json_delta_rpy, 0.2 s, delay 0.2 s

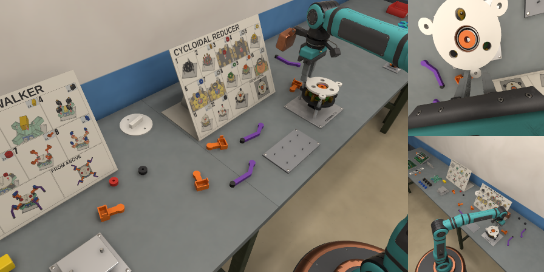R 684 -44 109, -5 -2 -100, -33 94 0, 23. Base. Camera -38 772 741, 63 -36 -69, -43 -90 7

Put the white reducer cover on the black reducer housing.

{"arm": {"position": {"x": 0.0, "y": -0.1, "z": -2.7}, "grip": 0.00}}
